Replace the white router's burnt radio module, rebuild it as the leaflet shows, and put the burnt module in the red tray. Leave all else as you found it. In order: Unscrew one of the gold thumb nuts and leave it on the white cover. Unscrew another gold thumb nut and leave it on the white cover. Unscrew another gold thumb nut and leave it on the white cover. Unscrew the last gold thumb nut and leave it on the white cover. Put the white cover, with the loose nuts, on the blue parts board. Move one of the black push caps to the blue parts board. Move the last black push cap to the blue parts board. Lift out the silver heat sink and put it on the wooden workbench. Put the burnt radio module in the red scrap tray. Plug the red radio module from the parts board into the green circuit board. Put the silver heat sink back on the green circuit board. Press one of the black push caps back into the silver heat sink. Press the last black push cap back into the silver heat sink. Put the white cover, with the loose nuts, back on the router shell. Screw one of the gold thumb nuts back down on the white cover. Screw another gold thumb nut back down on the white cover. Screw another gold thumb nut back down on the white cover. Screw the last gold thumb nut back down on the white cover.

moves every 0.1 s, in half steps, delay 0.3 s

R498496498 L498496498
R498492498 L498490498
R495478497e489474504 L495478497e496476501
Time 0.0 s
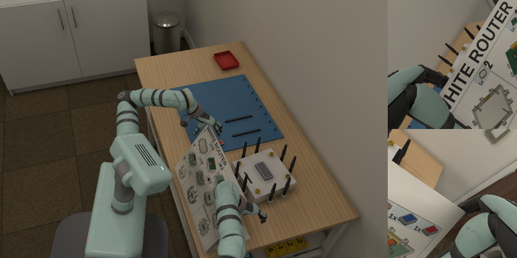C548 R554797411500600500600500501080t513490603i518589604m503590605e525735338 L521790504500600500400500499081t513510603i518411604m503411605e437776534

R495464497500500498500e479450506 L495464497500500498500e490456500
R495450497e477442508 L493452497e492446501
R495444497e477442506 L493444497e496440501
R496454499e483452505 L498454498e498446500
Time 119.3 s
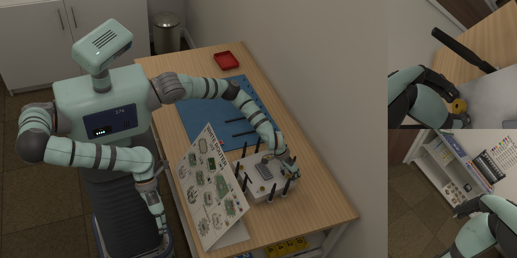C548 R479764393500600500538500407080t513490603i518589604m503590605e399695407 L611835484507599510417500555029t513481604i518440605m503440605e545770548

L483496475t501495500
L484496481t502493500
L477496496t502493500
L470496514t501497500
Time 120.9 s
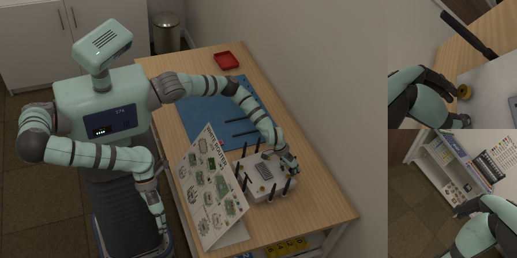C548 R479764394500600500538500407080t513490603i518589604m503590605e399695407 L613835487506599510417500555029t513482605i518441605m503440605e545769549

L481494475t503496500
L483494483t504493499
L477496496t503493499
L470498512t501497500
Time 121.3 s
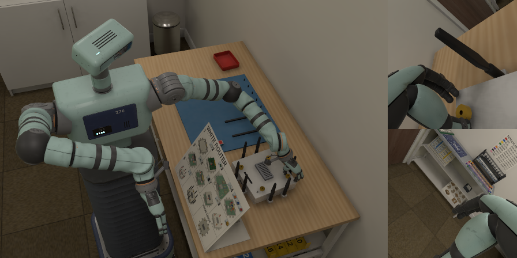C548 R479764393500600500538500407080t513490603i518589604m503590605e399695407 L612835482507599510417500555035t510487605i518440605m503440605e546771546

L476496523t499500500
L489494527
L504496530
L512498532t500501500
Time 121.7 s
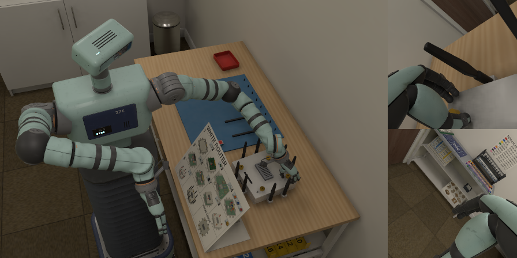C548 R479764393500600500538500407080t513490603i518589604m503590605e399695407 L608835481507599510417500555028t514481604i518440605m503440605e544771549

L509498535
L504496534
L508496513i499506499
L515496485i500506499
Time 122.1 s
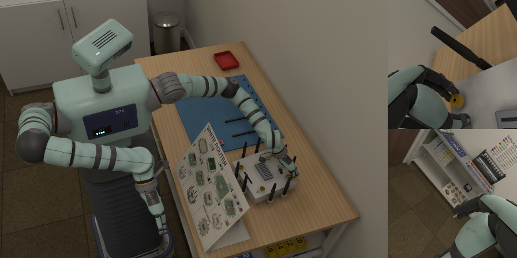C548 R479764393500600500538500407080t513490603i518589604m503590605e399695407 L609835487507599510417500555032t513481604i518436606m503439605e543768553

L519496470i500502500
L518496468
L504496469i500499500
L486496470i500499500
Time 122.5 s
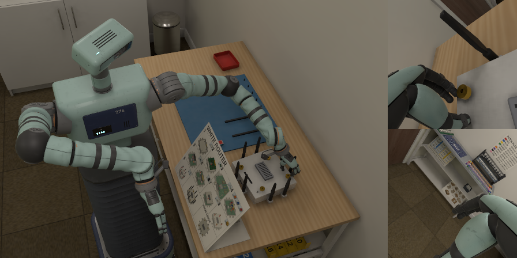C548 R479764394500600500538500407080t513490603i518589604m503590605e399695407 L612835488506599510417500555029t513482604i518441605m503440605e545769549

L481494475t503496500
L483494483t504493500
L477496496t503493500
L472496511t501497500
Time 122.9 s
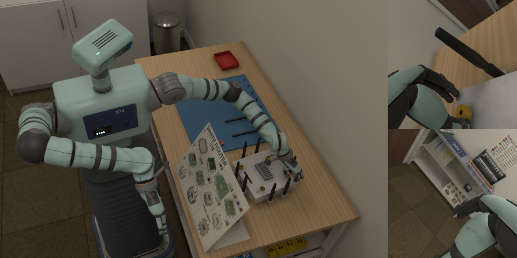C548 R479764393500600500538500407080t513490603i518589604m503590605e399695407 L612835481507599510417500555035t510487605i518440605m503440605e546771546

L476496523t499500500
L487496527t499501500
L502496530
L512496532
